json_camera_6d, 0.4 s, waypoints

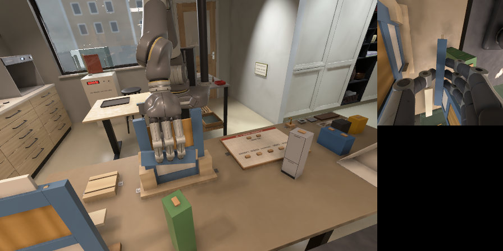R -58 78 503, 11 98 18, 23 15 -96, 13, tips 0 -19 175, 30 18 178, 0 17 178, -30 17 178. Base. Camera 554, -9 -88 -47
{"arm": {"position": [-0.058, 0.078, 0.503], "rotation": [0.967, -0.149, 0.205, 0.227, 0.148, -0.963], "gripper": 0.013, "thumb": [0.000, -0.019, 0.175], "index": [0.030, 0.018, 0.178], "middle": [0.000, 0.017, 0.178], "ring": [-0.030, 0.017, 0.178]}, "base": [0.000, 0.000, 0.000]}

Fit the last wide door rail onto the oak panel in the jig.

{"arm": {"position": [-0.074, -0.082, 0.534], "rotation": [0.954, -0.252, 0.159, 0.255, 0.414, -0.874], "gripper": 0.000, "thumb": [0.000, 0.005, 0.164], "index": [0.030, 0.004, 0.172], "middle": [0.000, 0.003, 0.173], "ring": [-0.030, 0.003, 0.173]}, "base": [0.000, 0.000, 0.000]}
